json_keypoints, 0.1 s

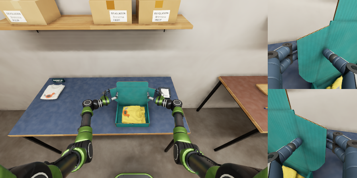R 732 -151 224, 89 43 -17, 44 -90 0, 45, tips 0 -31 145, 12 31 146, -12 31 146. L 732 175 223, 89 -43 -17, -44 -90 0, 44, tips 0 31 145, 12 -30 146, -12 -31 146. Base. Head 0 48. Camera 114 0 953, 67 0 -74, 0 -100 0
{"right": {"points": [626.1, -203.1, 244.7, 718.3, -122.3, 223.7, 746.6, -180.5, 223.9], "thumb": [0.0, -30.5, 145.2], "index": [11.5, 31.2, 146.5], "middle": [-11.5, 31.3, 146.4]}, "left": {"points": [625.7, 226.3, 244.0, 718.1, 145.9, 223.5, 746.1, 203.7, 223.4], "thumb": [0.0, 30.7, 145.3], "index": [11.5, -30.5, 146.4], "middle": [-11.5, -30.7, 146.5]}, "base": [0.0, 0.0, 0.000], "head": [0.001, 0.837]}

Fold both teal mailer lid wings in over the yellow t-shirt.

{"right": {"points": [625.3, -201.0, 244.6, 718.7, -122.9, 223.7, 744.5, -175.8, 223.9], "thumb": [0.0, -26.5, 145.2], "index": [11.5, 28.2, 146.5], "middle": [-11.5, 27.7, 146.4]}, "left": {"points": [624.5, 223.6, 244.1, 718.8, 146.4, 223.5, 743.9, 199.5, 223.4], "thumb": [0.0, 26.8, 145.3], "index": [11.5, -27.5, 146.4], "middle": [-11.5, -27.7, 146.5]}, "base": [0.0, 0.2, 0.000]}
